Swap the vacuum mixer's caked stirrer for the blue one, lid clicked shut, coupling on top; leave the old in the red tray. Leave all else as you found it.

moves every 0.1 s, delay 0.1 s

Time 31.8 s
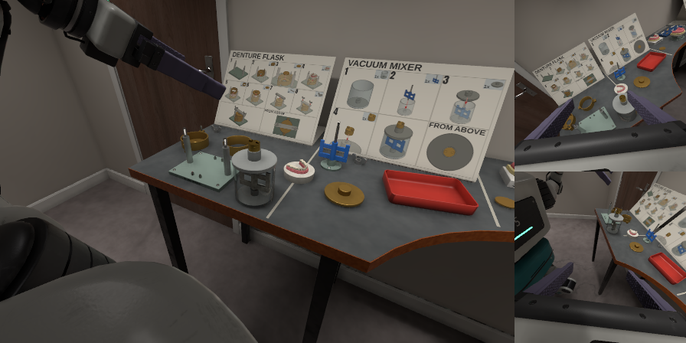C533 R570549268447560560573497568128e610563177 L479523366556553563562523425128e400550318 E554532

hold
R500498500 L500498500
R500492500e500492500 L500492500e500492500
R500484500e500484500 L500484500e500484499
R500478500e500478500 L500478500e500478501
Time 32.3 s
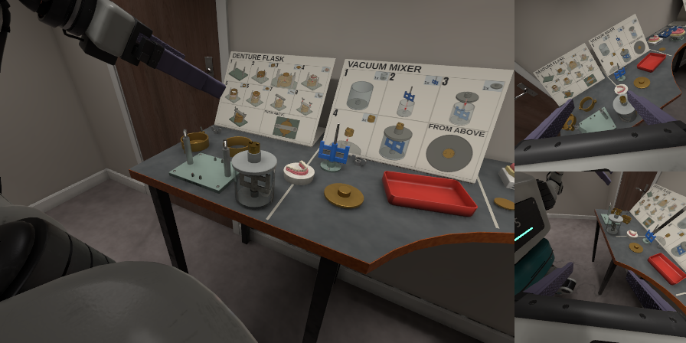C533 R570549268447560560573497568128e610563177 L479522366556553563562523425128e400549318 E554532

R500475500e501476502 L500474500e503476504
R500476500e501478501 L500476500e502477503
R500480500e500480500 L500481500e500481500
R500481500e500480500 L500481500e500481499
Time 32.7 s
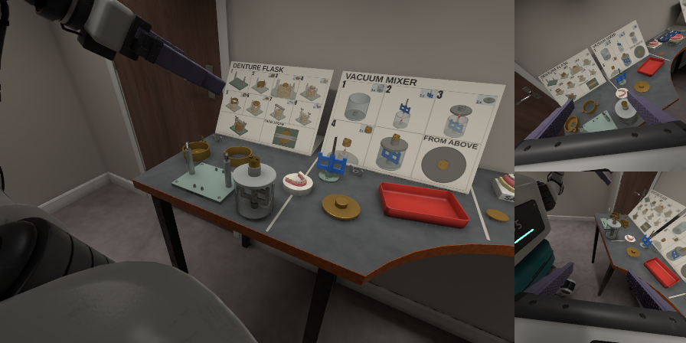C533 R570547268447560560573497568128e610562178 L479521366556553563562523425128e401548319 E554532

R500480500e500480500 L500480500e500480500
R500481500e500481500 L500481500e500481500
R500481500e500481500 L500481500e500481500
R500483500e499483499 L500482500e499482498
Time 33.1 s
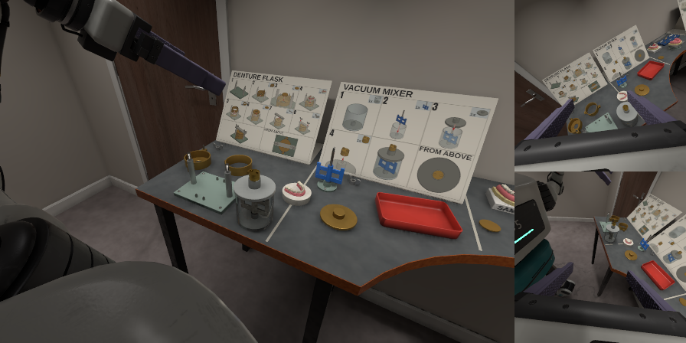C533 R570547268447561560573497568128e610563178 L479521366556553563562523425128e401549319 E554532

R500488500e499486497 L500487500e496485494
hold
hold
hold
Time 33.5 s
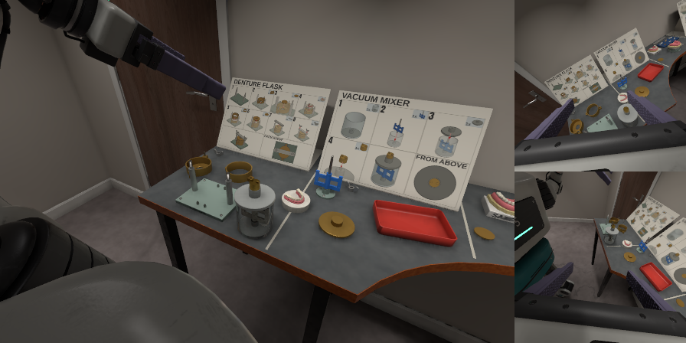C533 R570549268447561560573497568128e610563177 L479523366556553563562523425128e400549318 E554532

hold
hold
B500500501
B501500506
B502500515
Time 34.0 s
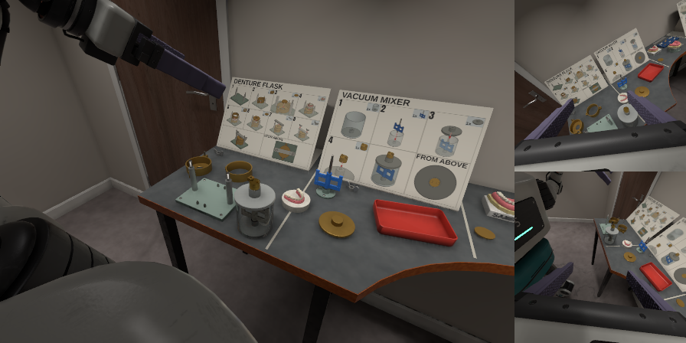C533 R570549268447560560573497568128e610563177 L479522366556553563562523425128e400549318 E554532

B504500526
L499500500 B506500536
B508500546
R499500501 B509501554
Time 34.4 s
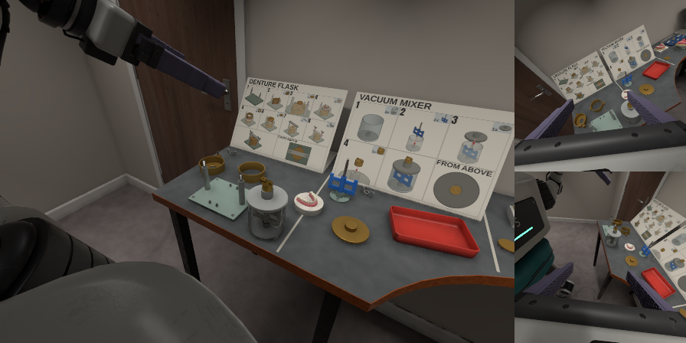C533 R570549268447560560573497568128e611563180 L479522366556553563562523425128e398549316 E554532

L499500500 B509501561
B510501567
L499500500 B511500572
B512500575
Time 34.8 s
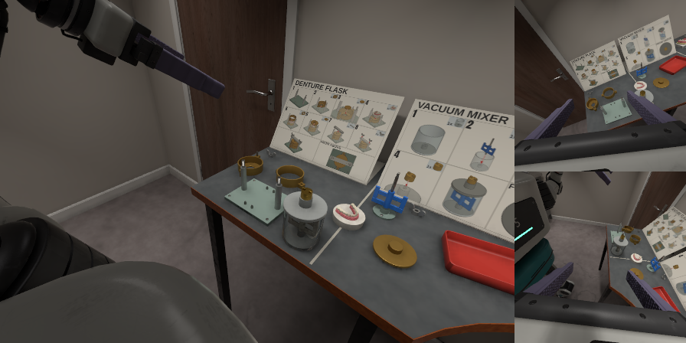C533 R570549269447561560573497568128e612563181 L479522365556553563562523425128e397549315 E554532

B512501577
B513501578
B512501578
B512501576
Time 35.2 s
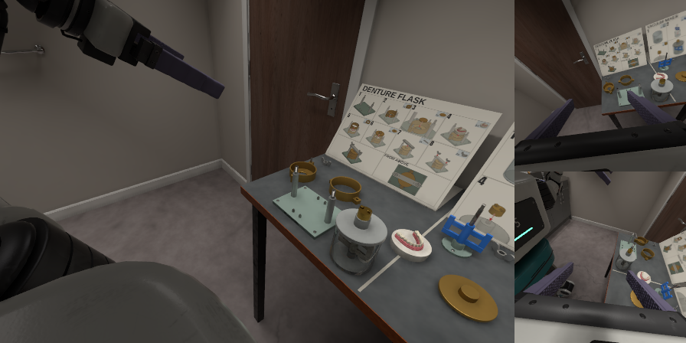C533 R570549268447561560573497568128e610563177 L479522366556553563562523425128e400549317 E554532

B511501572
B511501567
B510501561
B508500554
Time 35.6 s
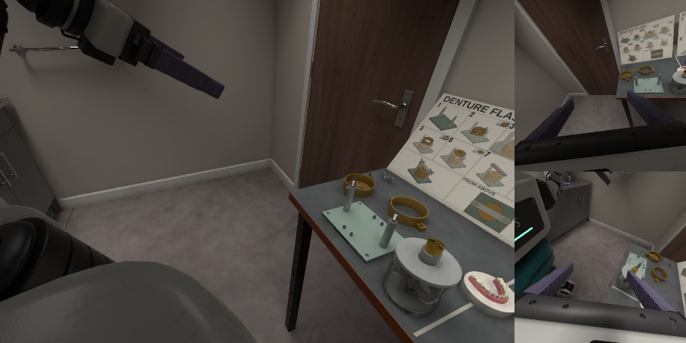C533 R570549268447561560573497568128e610563177 L479522365556553563562523425128e400549317 E554532

B507500546
R500499499 B506500537
L501500500 B504500527
B502500516
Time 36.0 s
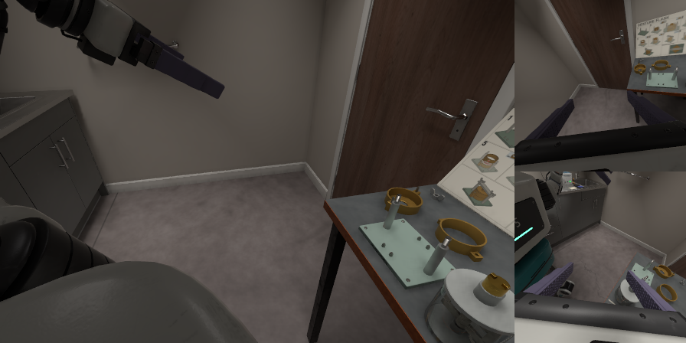C533 R570549268447561560573497568128e611563178 L479522365556553563562523425128e399549317 E554532

R501500499 L501500500 B501500506
R501500499
L501500500
hold
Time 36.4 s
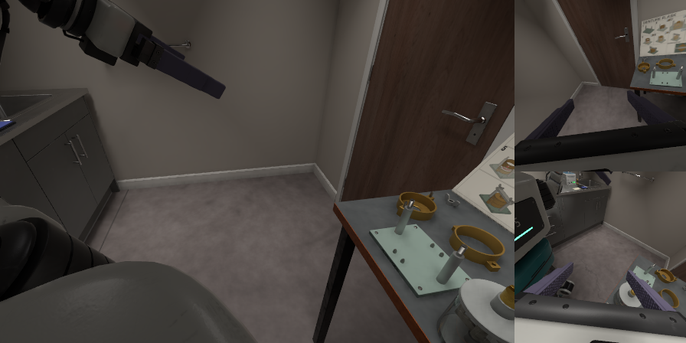C533 R570549268447561560573497568128e610563177 L479522366556553563562523425128e400549318 E554532

hold
hold
E498500
E486501
E462502
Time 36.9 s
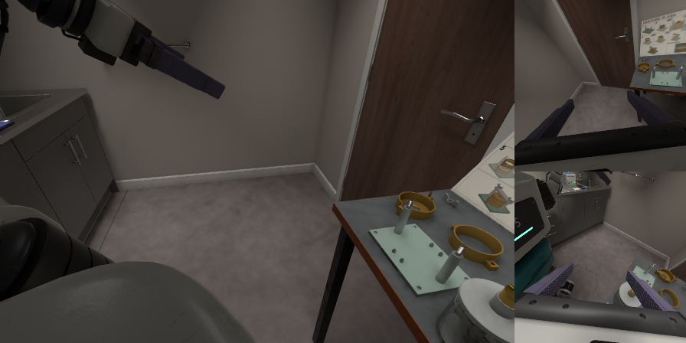C533 R570549269446560559572497569128e611563179 L477522365555553564564523426128e398549316 E553532

E432504
E401505
E375507
E356508
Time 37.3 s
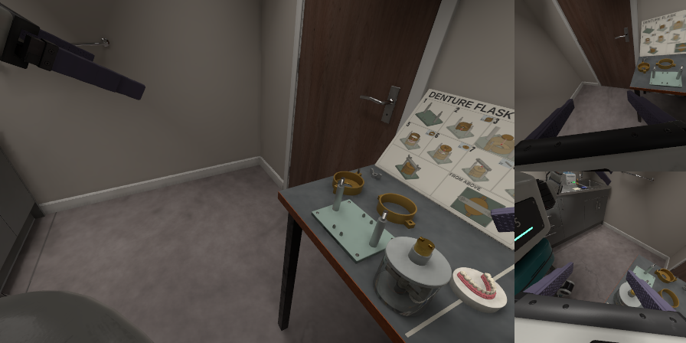C534 R555548287431560541549497587128e621563213 L438522351534553578583523448128e378549281 E536533

E346508
E345508
E353508
E370507
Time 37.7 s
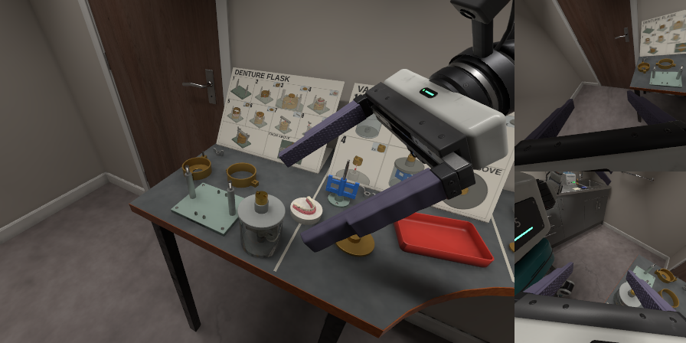C537 R503547307422560483477497597128e601562297 L373521275472553580596523518128e376548182 E493536

E395505
E426504
hold
hold
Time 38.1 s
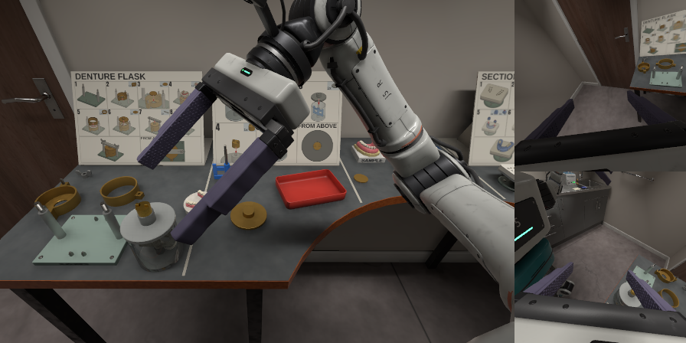C538 R475547301433560457443497582128e571561327 L366521225445553565583523551128e401548140 E472537

hold
hold
hold
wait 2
R497501502500501499460 L501503506500501500500
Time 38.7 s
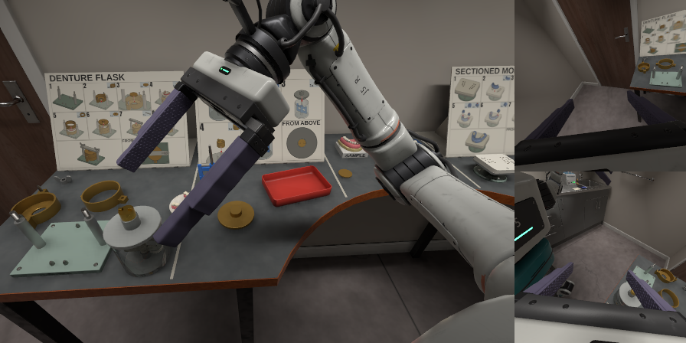C538 R472547300435560454440497580128e567561330 L366521220443553563581523554128e405547136 E470537

R494502505500503498460 L502506514500502500500
R490504509500507497460 L505512525501504499500
R486504512500510495500 L509518535502507498500
R483505514500511494460 L514523540502509498500
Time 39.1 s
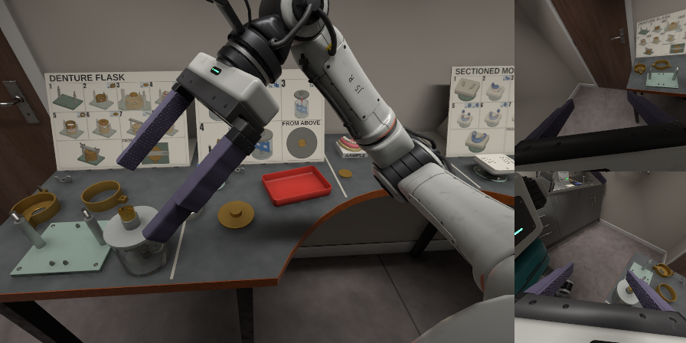C538 R468549304434564460448500585105e565559331 L368526230448553567584521549128e404547136 E470537

R483505515500513494460 L518526542502510498500
R484505515500514493461 L522527542502512498500
R485504514500514493500 L525528540503513497500e499504501
R485504513500514493500 L526529538503513497500
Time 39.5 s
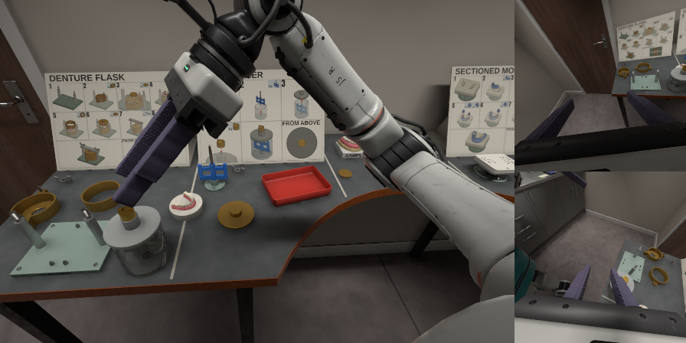C538 R462550309435570471464504593047e561555332 L376536246460553575591518537128e404547137 E470537

R486505513500514493500 L527528538503513497500
R488505513500513493500 L529529537503514497500
R488505513500513493500 L530529535503515497500
R488506512500514493500 L530529534503515497500
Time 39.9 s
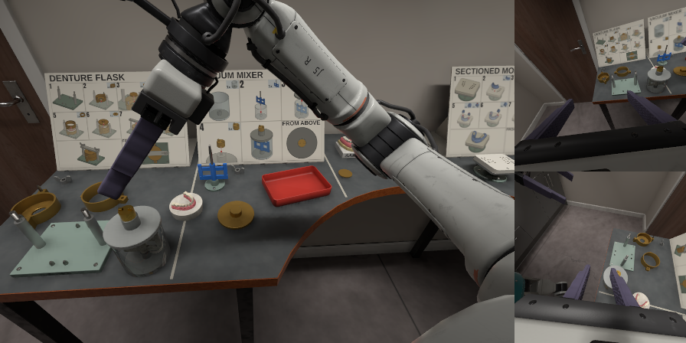C538 R455553316439578486487508599047e554548333 L390550265480551584598512516128e401546139 E470537

R488506511501514493500 L531529534503515497500
R489507511501514493500 L532529534504514497500
R489508511500514493500 L532529533504514497500
R490509511500513493500 L532529532503514497500
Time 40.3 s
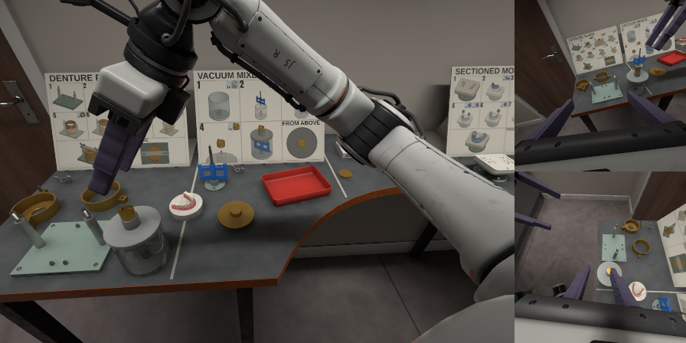C538 R451556320445584497506508599047e549544332 L402562278499547588600507497128e397543143 E470537

R490510511500513493500 L532530531503514497500
R491512511500514493500 L533529531503514497500
R492513510500514493500 L532529532502513497500
R492516509500513493500 L532528532502512498500
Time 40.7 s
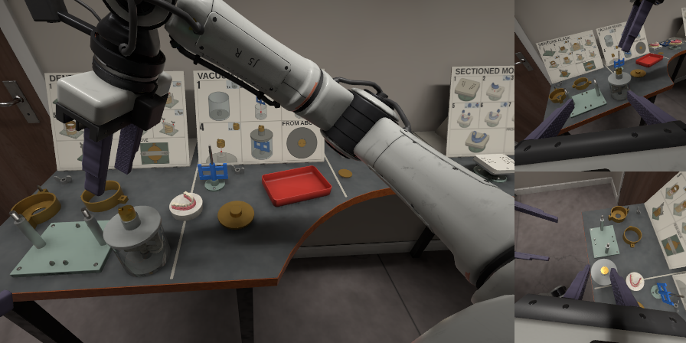C538 R446561326457590508530506595047e539539331 L418576293522543588597503474128e384541162 E470537

R494518508500513493500 L532528532503511498500e480504549
R496519506500513493500 L531528532502511498500
R497520505500512493500 L529525532502510498500
R499519503500510495500 L524521529502507498500
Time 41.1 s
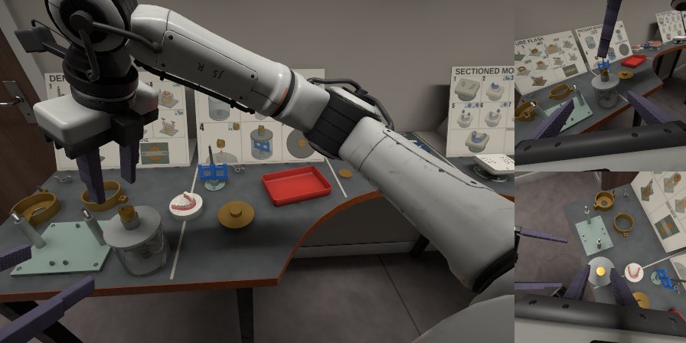C538 R444569328468594514547503588047e534539329 L430586305536540584592501460128e378543178 E470537

R500516501500508496500 L518516524501505499500
R500511500 L511509517501503500500
R500507500 L505505510500501500500
R500503500501500500500
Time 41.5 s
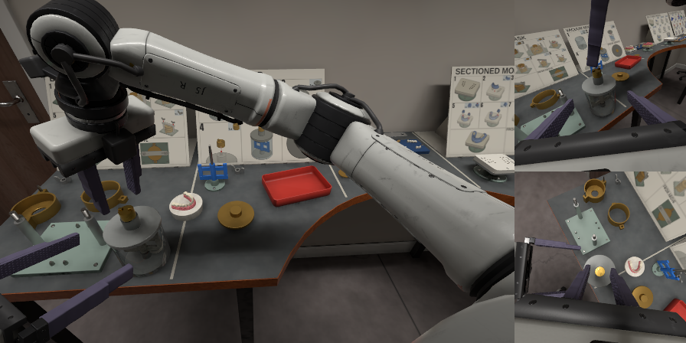C538 R444575329474595517555500584047e530540328 L438593315543538582589500454128e377548194 E470537

L500500501500500500500
R500500500500500500500
hold
hold
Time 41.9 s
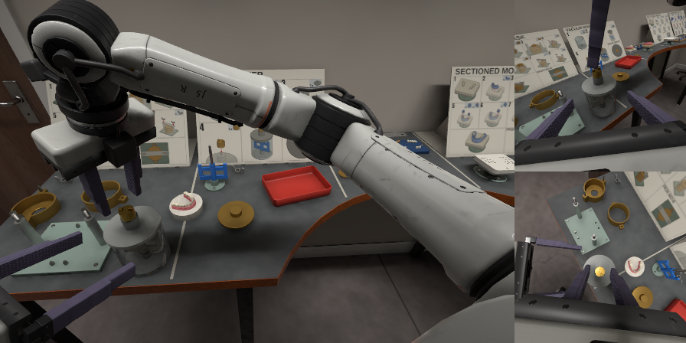C538 R444575329474595517555500584047e530540328 L438593315543538582589500454128e377548194 E470537

hold
R500502500 L502502506
R501506500 L506505512
R501511501 L511509520
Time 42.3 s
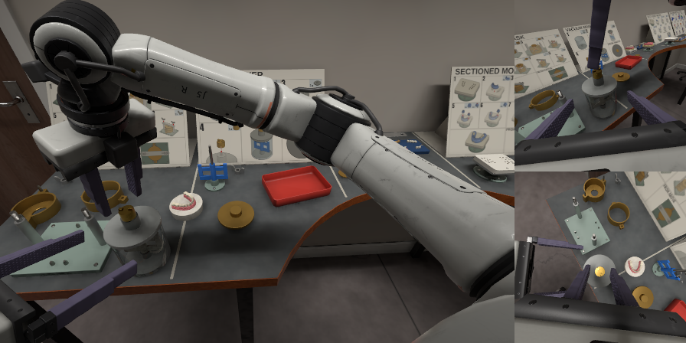C538 R444576329474595517555500584047e531541328 L439594318543538582589500454128e377551197 E470537

R500514501499501500500 L514511526
R500513500 L514512527
R500510500 L512511524
R500507499 L508507517
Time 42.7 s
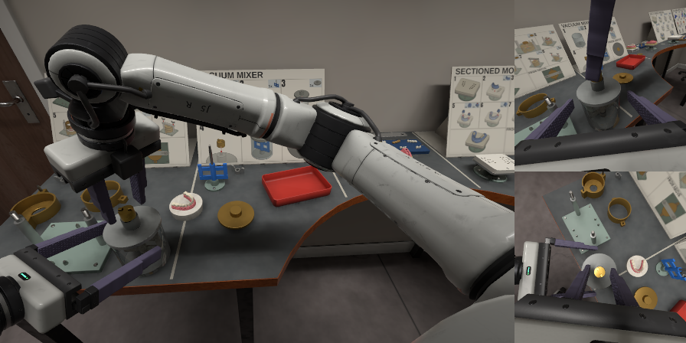C538 R445581329474595517556501583047e531543328 L444598328543538582589500454128e379558206 E470537

R500504499 L504504509
R500502500
L500500501
R500500500
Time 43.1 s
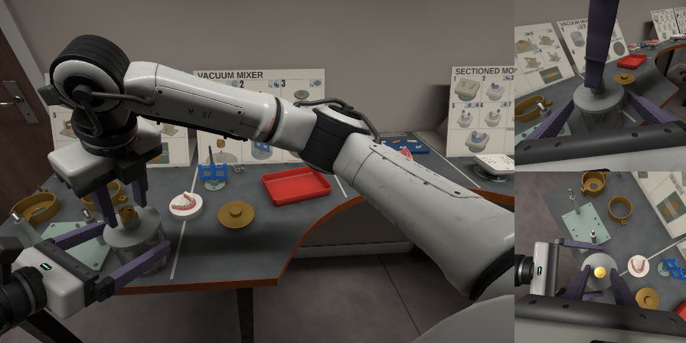C538 R444583329474595517556501583047e532544328 L446600331543538582589500454128e381561211 E470537

R500500500500500500460 L500500500500500500460
R500500500500500500460 L500500499500500500460
R500499500500500500460 L500500499500500500460
L500500500500500500460
R500500500500500500463 L500500500500500500460
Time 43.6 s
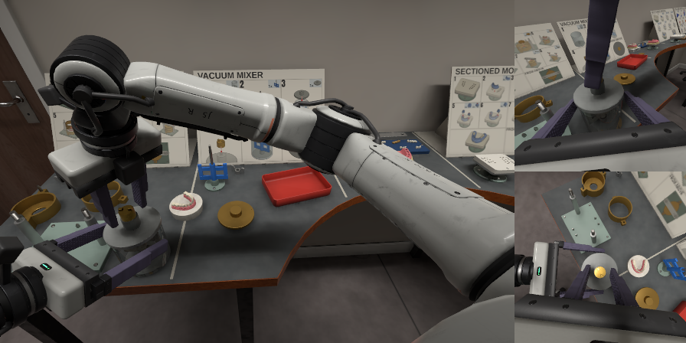C538 R445583329474595517556501583037e532544328 L446600331543538582589500454103e381562211 E470537

L500500500500500500490
R499499500 L500500500500500500490
R499494500 L500500500500500500490
R501489500
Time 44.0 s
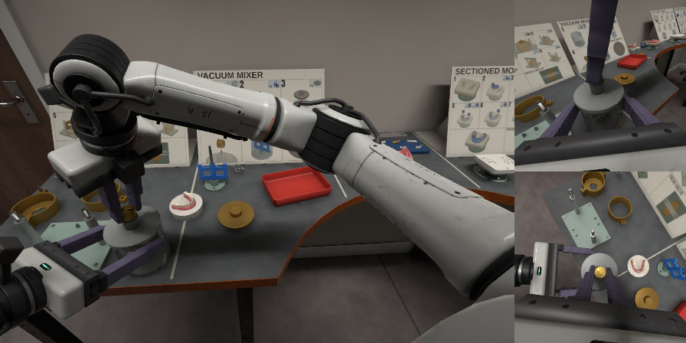C538 R444583329474595517556500583025e531544328 L446600331543538582589500454095e381562211 E470537

R505487500
R511488502501501500500
R523497504500503500500
R535508506500504500500
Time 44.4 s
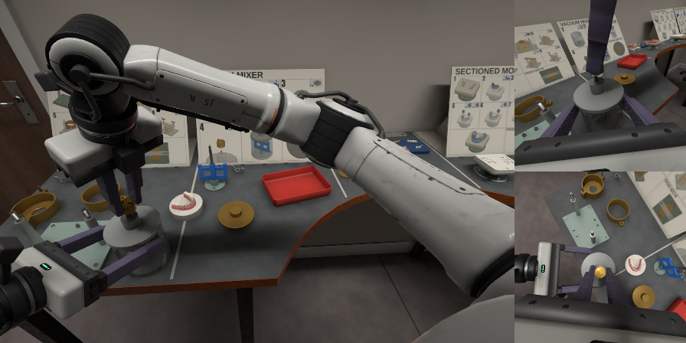C538 R447578329474595517556500583025e533542329 L446600331543538582589500454095e381562211 E470537

R542516507500505500500
R544520507499506499500
R545522507499507499500
R545524507499508499500
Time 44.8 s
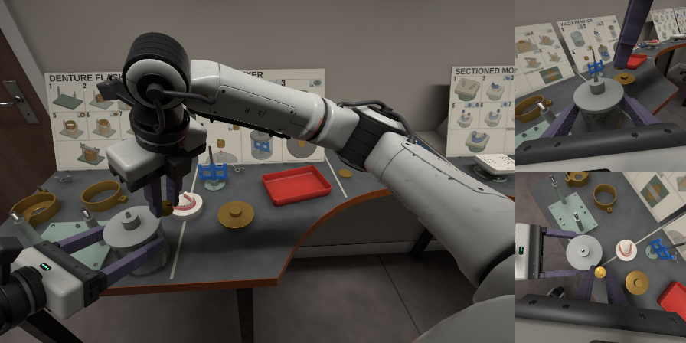C538 R466585332475595519563500578025e554549333 L446600331543538582589500454095e381561211 E470537

R543525507500508499500
R542526507500508499500
R542528507500507500500
R541529507500507500500
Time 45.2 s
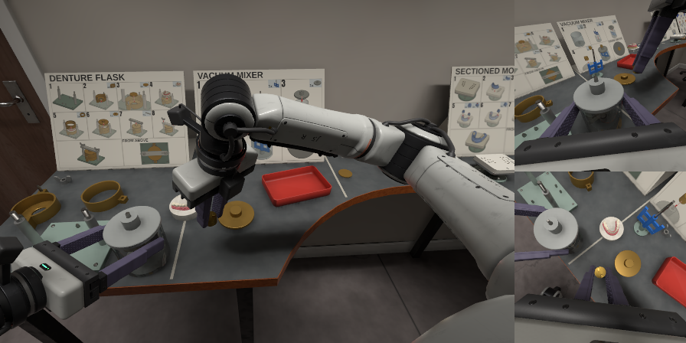C538 R483595335478595522571500570025e569554331 L446600331543538582589500454095e381561211 E470537

R538530506499506499500
R533530506499505499500
R523527504500504499500
R513522502
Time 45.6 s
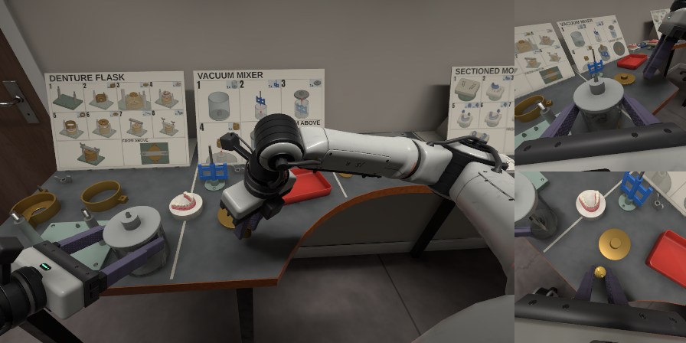C538 R500608338480595523577501564025e587558326 L446600331543538582589500454095e381561211 E470537

R505516500
R501509500
R499504500
R499501500500500501523
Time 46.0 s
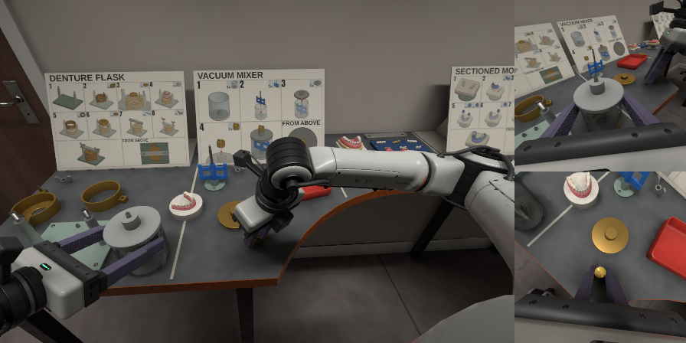C538 R503615338481595524578500562025e590560324 L446600331543538582589500454095e381562211 E470537

hold
hold
hold
hold
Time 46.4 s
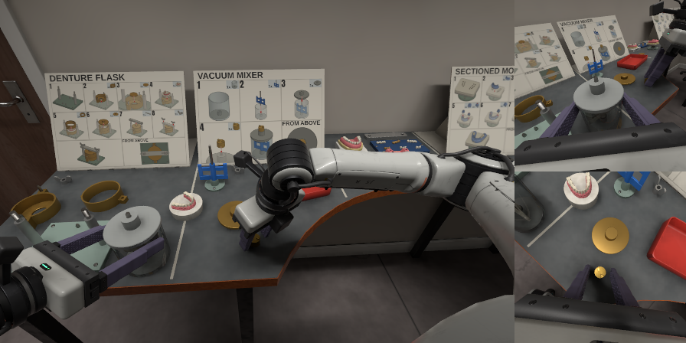C538 R503616338480595524578500562048e591560324 L446600331543538582589500454095e381562211 E470537

hold
R500494500
R499486500
R494476499500499500500
R487468498500497500506
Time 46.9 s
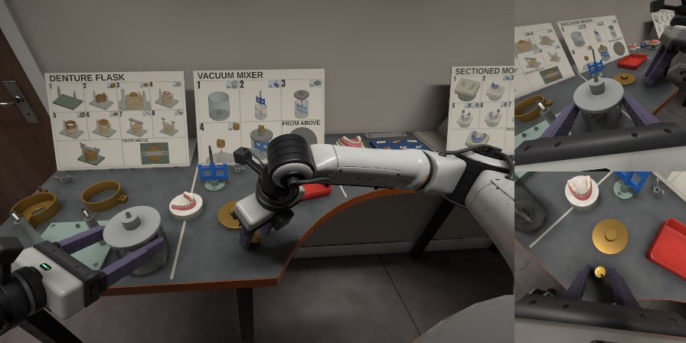C538 R502611338480595524578500562048e589559325 L446600331543538582589500454095e381562211 E470537

R477464496500496500500
R468465495500495500500
R462468494500494500500
R460470494501494500500
